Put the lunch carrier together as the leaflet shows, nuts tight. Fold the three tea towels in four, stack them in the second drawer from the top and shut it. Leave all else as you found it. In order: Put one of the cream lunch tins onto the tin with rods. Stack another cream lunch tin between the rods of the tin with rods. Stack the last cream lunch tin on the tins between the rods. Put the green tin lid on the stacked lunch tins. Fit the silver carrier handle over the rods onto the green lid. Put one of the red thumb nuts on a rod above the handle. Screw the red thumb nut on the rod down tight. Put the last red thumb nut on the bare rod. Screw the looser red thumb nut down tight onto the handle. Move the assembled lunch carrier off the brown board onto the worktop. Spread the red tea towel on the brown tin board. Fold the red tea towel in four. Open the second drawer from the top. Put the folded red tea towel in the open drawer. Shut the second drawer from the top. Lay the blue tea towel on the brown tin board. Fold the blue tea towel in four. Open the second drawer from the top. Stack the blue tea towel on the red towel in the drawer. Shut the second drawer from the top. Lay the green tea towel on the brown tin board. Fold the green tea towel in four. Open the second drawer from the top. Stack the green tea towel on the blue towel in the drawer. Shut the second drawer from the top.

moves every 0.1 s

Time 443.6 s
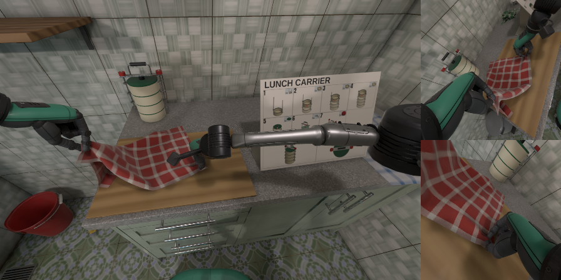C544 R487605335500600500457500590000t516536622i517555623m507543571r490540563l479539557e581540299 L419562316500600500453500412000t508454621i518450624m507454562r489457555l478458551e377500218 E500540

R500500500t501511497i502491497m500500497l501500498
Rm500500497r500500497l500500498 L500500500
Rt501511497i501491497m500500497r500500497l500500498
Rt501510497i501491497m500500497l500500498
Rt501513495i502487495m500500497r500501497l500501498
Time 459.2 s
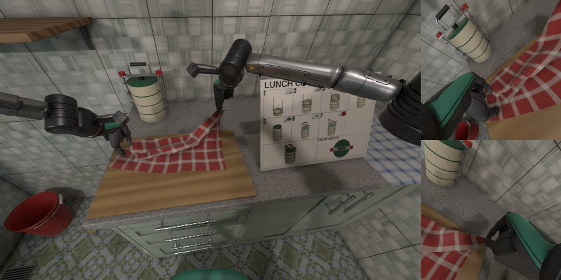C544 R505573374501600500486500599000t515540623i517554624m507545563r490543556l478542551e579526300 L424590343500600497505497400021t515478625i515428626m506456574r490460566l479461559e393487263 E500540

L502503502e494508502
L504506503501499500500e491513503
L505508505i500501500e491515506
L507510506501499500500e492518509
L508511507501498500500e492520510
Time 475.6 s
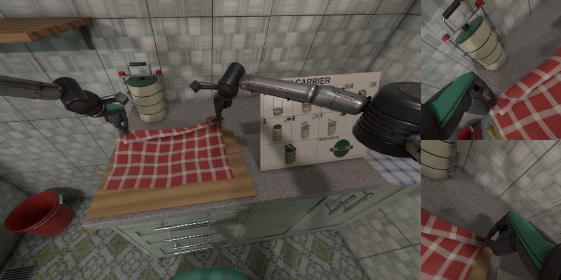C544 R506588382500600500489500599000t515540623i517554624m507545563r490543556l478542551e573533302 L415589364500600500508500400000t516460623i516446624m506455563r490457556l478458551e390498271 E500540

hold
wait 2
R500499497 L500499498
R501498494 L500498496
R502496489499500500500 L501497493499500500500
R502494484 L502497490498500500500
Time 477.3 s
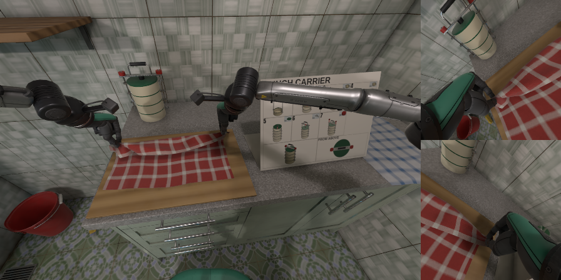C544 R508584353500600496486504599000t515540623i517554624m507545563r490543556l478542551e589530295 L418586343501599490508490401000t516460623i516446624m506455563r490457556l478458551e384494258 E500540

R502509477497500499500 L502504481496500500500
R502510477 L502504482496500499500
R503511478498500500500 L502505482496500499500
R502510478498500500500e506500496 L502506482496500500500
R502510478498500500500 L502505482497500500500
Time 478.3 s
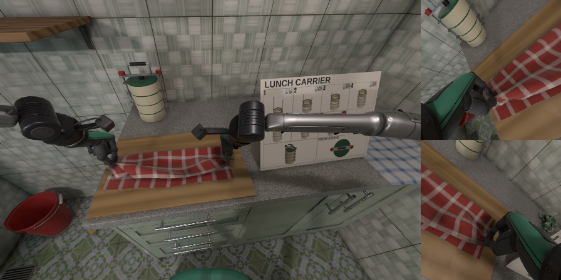C544 R510593332501600490487510599000t515540623i517554624m507545563r490543556l478542551e596533291 L420591326502598479508479403000t516460623i516446624m506455563r490457556l478458551e381495251 E500540

R500502497499500500500
hold
hold
hold
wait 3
R500499499 L499500498
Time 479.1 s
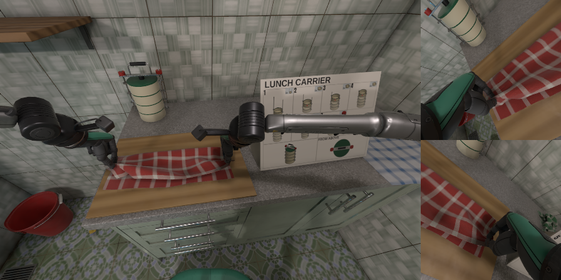C544 R510594332501599490486510599000t515540623i517554624m507545563r490543556l478542551e596533291 L420591326502598479508479403000t516460623i516446624m506455563r490457556l478458551e381495250 E500540

R501500497 L499500497
R501500495 L499500495499499500500e500497497
R501500493 L499499492e501496496
R502500491 L498499490498498500500
R502501489 L497500488498497500500
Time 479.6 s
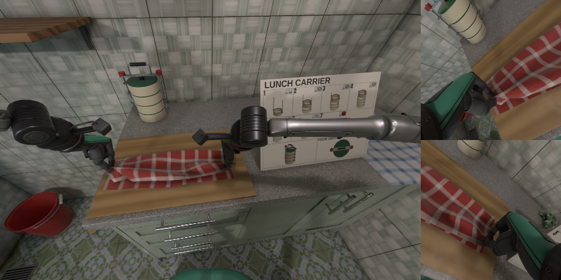C544 R511594329501599490487510599000t515540623i517554624m507545563r490543556l478542551e597533290 L419591322502597477511477403000t516460623i516446624m506455563r490457556l478458551e381494248 E500540

R501501488 L496503490
R501501488 L496506493499498500500
R501503490 L497508499
R502506494 L499509504500499500500
R501509499501500500500 L499510507501500500500
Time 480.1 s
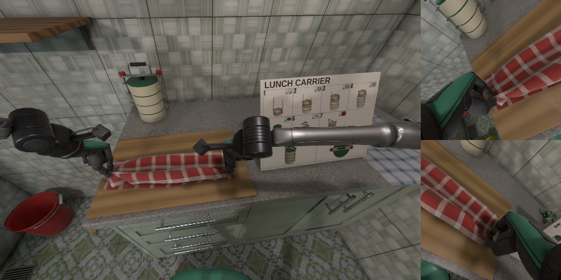C544 R512596324501599490486510599000t515540623i517554624m507545563r490543556l478542551e598534289 L418595321503597477513477404000t516460623i516446624m506455563r490457556l478458551e380496248 E500540

R500510503 L499511508
R499510505501500500500 L499510508501500500500
R499510505502500500500 L499510507502500500500
R499508505 L499509506
R500506504 L499507505
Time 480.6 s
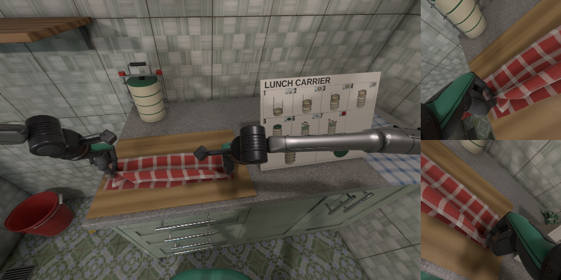C544 R511601326501600492487508599000t515540623i517554624m507545563r490543556l478542551e597537289 L417601325503598478513478403000t516460623i516446624m506455563r490457556l478458551e380499253 E500540

R500504503501500500500 L499504504
R500503501 L500503502501500500500
hold
hold
hold
Rt504530485i506471484r500500501l500500501 L500500499t504470485i506529484r500500501l500500501
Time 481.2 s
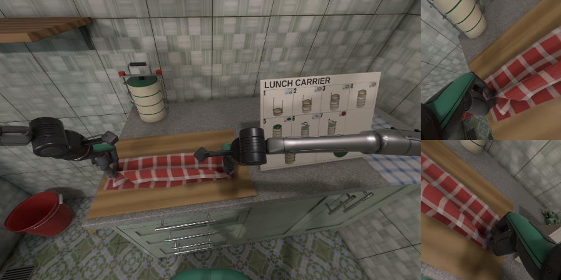C544 R511602327501600493486507599000t515540623i517554624m507545563r490543556l478542551e597537289 L417602326503598479513479403000t516460623i516446624m506455563r490457556l478458551e379500254 E500540

R500500500t502512494i502488494m500500502r500498503l501499503 L500501498t501489495i502511495m500502503r500501504l501501504
R500501499t500490500i499510500m500499507r500497506l501498507 L500501498t499513501i499488501m500500506r500502508l501502506
Rt500482501i498518501r500498508l500498505 L500501497t499521501i498480501m500501507r500501506l501502507
R500501499t500480502i498521502l500499503 L501501497t499524501i498477501l500501503
R500500499t500487502i499513502m499500502r500500504l500500502 L501501498t500514501i499487501m500500502r500500502l500500502
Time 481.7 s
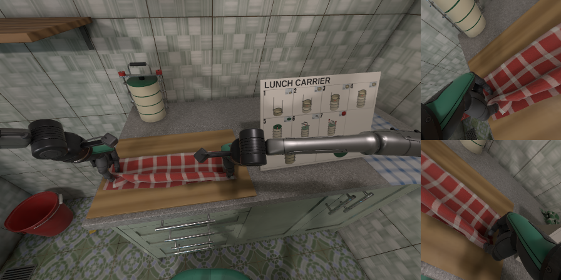C544 R511603327501600493486507599015t515526624i515569625m507544570r490540564l478539557e597537289 L417602325503598479513479403019t515477624i515429625m507457570r490459563l479460558e379501253 E500540

R500500499t500496500i500504500m499500502 L500501498t500504500i500497500m500500502r500500502l500500502
R500500499i500499500m500500504 L500501498m500500504
Rt500501500m500500502l500500501 L500501498
Rm500500502l500500501 Lr500501501l501501500
R500500500m500500501
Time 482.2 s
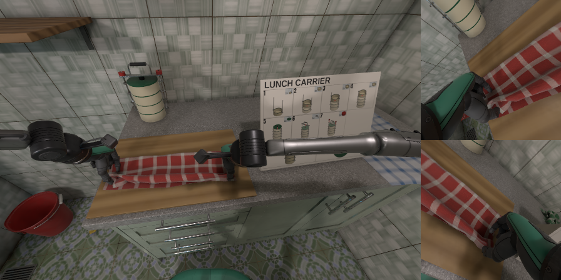C544 R511603326501600493486507599021t515522624i515572625m506543573r490540566l478540559e597538289 L417602324503598480513480403025t515481624i515425625m507457574r490460566l479461559e379501253 E500540

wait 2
R500499500
R500497500 L500499499500500500500
R500494500 L500495499501500500500
R500489500501500500500 L500489499503500500500i500501500
R500484499 L501484499505500501500e501492488
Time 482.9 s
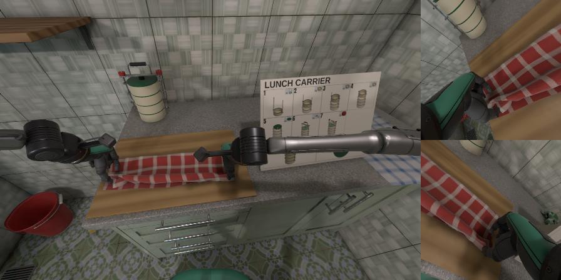C544 R511601326501600493486507599021t515522624i515572625m506543574r490540566l478540559e598537289 L417601324503598481513481403025t515481624i515425625m507457574r490460566l479461559e378500250 E500540

R500480499501500501500 L501480499506500501500
R500478500502500501500 L501478499506500501500
R501479500 L500479499506500501500
R500482500 L500482499505500501500
R500488499 L500487500503500500500
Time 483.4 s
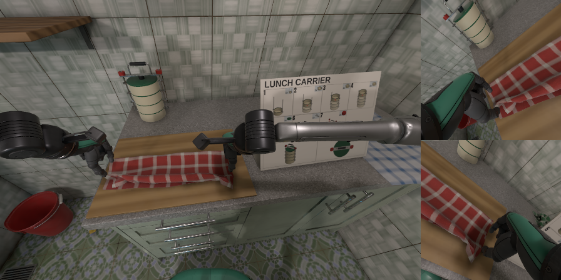C544 R511590326500600496487504599021t515522624i515572625m506543574r490540566l478540559e599532288 L417589324501600493513493401025t515481624i515426625m507457574r490460566l479461559e379496242 E500540

R500492500501500500500 L500493500502500500500
R500496500 L500497500
hold
R500500500
hold
hold
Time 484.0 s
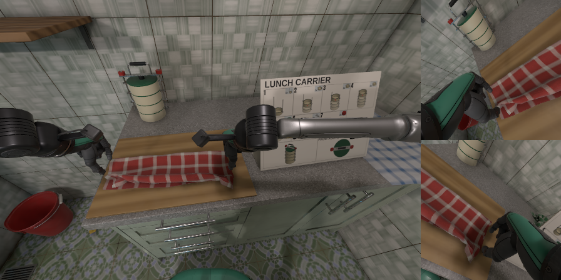C544 R511588326500600497487503599021t515522624i515572625m506543574r490540566l478540559e599531288 L417588324501600495513495401025t515481624i515426625m507457574r490460566l479461559e379495240 E500540

R498501499 L502501500
R495502498t500499500 L504502499
R490505497500501500500 L507505498501501500500
R485507495i500501500 L509508497501502500500
R480509493501502500500t500499500 L513511497502502500500
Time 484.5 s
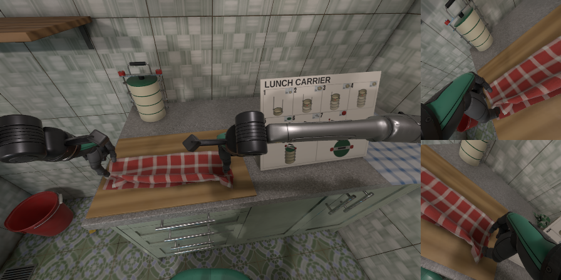C544 R506590325500600497488503599022t515521624i515573625m506543574r490540566l478540559e595532291 L420590323501600496512496401025t515481624i515426625m507457574r490460566l479461559e378497242 E500540

R478510493501502500500t500498500i500502500 L516513496502502500500
R477512493501502500500 L514514496502502500500e495515510
R479512493501503500500t500499500 L510513497501502500500e496513509
R485512494 L507512498e496512507
R492511497 L504511499
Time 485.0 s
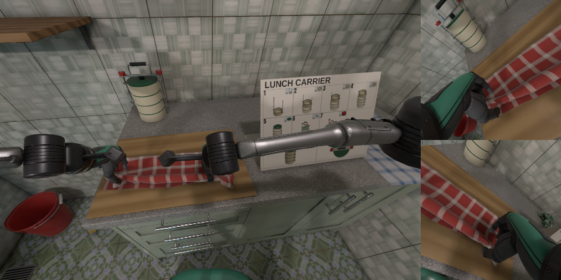C544 R496597321500600498492502600024t515519624i515574625m506543574r490540566l478540559e584536298 L426598322500600498509498400025t515481624i515426625m507457574r490460566l479461559e375505246 E500540

R496511498 L502511500
R499512499 L501509500
R500511500 L500508500
R500509500 L500507500
R500506500 L500505500
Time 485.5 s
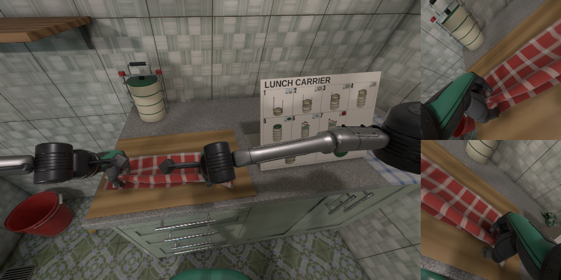C544 R495603321500600498492502600024t515519624i515574625m506543574r490540566l478540559e582539298 L427603322500600498509498400025t515481624i515426625m507457574r490460566l479461559e374510249 E500540

R500504500 L500503500
hold
hold
Rt500503500i500497500 Lt500498500i500503500
Rt500506500i500495500 Lt500496500i500505500
Ri500495500 Lt500496500
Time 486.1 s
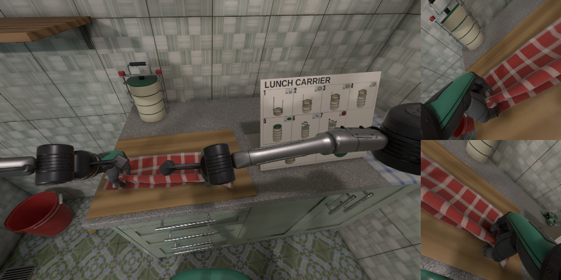C544 R495603321500600498492502600019t515523624i515571626m506543574r490540566l478540559e582540298 L427603322500600498509498400021t515478624i515429625m507457574r490460566l479461559e374511249 E500540

Rt500505500i500494500 Lt500496500i500505500
Rt500504500i500494500 Lt500496500i500505500
Rt500504500i500494500 Li500505500
Rt500504500i500494500 Lt500497500i500505500
Rt500505500i501494500 Lt500496500i500505500
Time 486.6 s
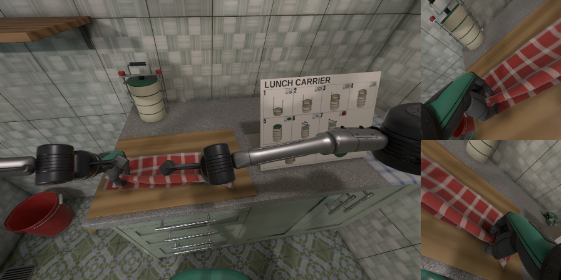C544 R495603321500600498492502600009t515529625i515563626m506543574r490540566l478540559e582540298 L427603322500600498509498400013t515474624i515436625m507457574r490460566l479461559e374511249 E500540

Ri501494500 Li500505500
Rt500505500i501494500 Lt500496500i501505500
Rt500505500i501494500 Lt500496500i501505500
Rt500505500i501494500 Lt500496500i501505500
Rt500505500i501494500 Lt500496500i501505500
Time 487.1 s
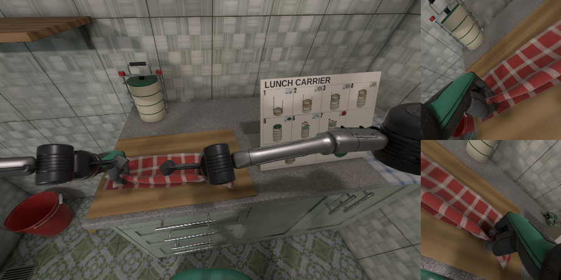C544 R495603321500600498492502600000t515535625i517555626m506543574r490540566l478540559e582540298 L427603322500600498509498400004t515468624i516442626m507457574r490460566l479461559e374511249 E500540

Rt499505500i500494499 Lt500496500i500505500
Rt499505500i500493498 Lt500496500i500505500
Rt500506499 Lt500496500i501506499
Rt500508499 Lt500496500i501506498
Rt501512497i502490497 Lt500495500i501505498
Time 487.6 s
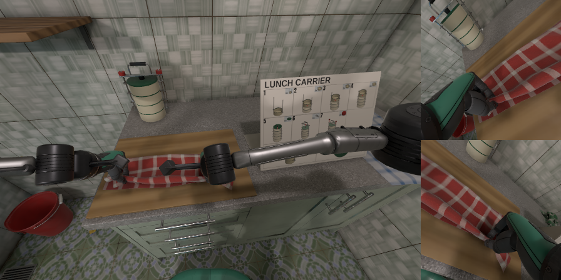C544 R495603321500600498492502600000t514538626i516552626m506543574r490540566l478540559e582540298 L427603322500600498509498400000t515464625i517449625m507457574r490460566l479461559e374511249 E500540

Rt503526489i505476489m500500497r500500498l501500498 Lt500494500
Rt505538479i508463478r500500497 Lt500493499
Rt506541477i509460475m500500497l501501497 Lt501490496i501508497
Rm500500497r500500497 Lt502475490i504524490m500500497r500500498l500499498
Rm500500497r500500497l500500498 Lt505463480i508536479r500500497l501500497
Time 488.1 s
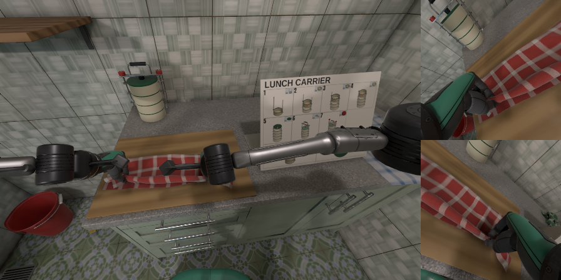C544 R495603321500600498492502600000t515540625i517552626m506543570r490540562l479540556e582540298 L427603322500600498509498400000t515463625i517449626m507457573r490460565l479461558e374511249 E500540

Rm500500497l500500498 Lt505459478i508538476m500500497
Rm500500497r500500497l500500498 Li508537476m500500497r500500497l501500497
Rm500500497l500501498 Lm500500497r500500497
Rm500500497r500501497l500501498 Lt505458477m500500497l500500498
Rm500500497l500501498 Lm500500497r500500497l500500498
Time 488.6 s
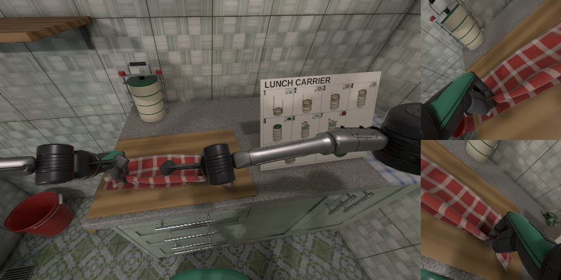C544 R495603321500600498492502600000t515540625i517552626m506543565r490540558l478541553e582540298 L427603322500600498509498400000t515463625i517449625m507457568r490460560l479461555e374511249 E500540

Rm500501498l500501498 Lm500500497l500500498
Rm500501498r500501499 Lm500500497r500499497l500499498
Rm500501499 Lm500500497
Rm500501499r499501499 Ll500499499
Rr499501499 Lm500499498r500499499l500499499
hold
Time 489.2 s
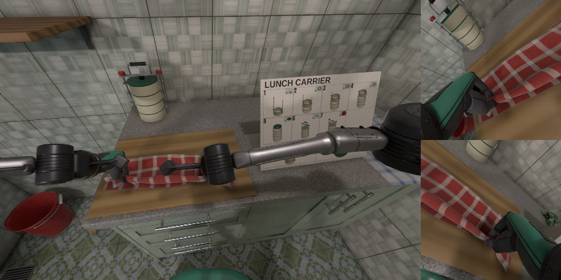C544 R495603321500600498492502600000t515540625i517552626m506545563r490542556l478542551e582540298 L427603322500600498509498400000t515463625i517449625m507456563r490459557l478459552e374511249 E500540

Rr500501499 Lm500499499r499499499l500499499
Lr499499499l500499499
hold
Lr500499499
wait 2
R500498502 L500499501r500499500
R500496505 L499496503
R499492510 L499493506
R498489515 L499490510
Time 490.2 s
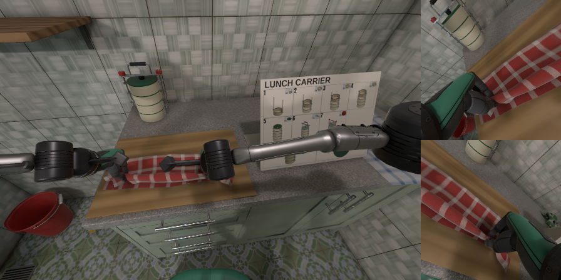C544 R495602323500600498492502600000t515540625i517552626m506545562r490543556l478542551e582539298 L426602323500600498509498400000t515463625i517449625m507455563r490457556l478458551e374509249 E500540

R497486519 L498486513
R497484522 L498484516
R497483524 L497483518e508484506
R496483524 L497483519e509483507
R496485525 L497485520
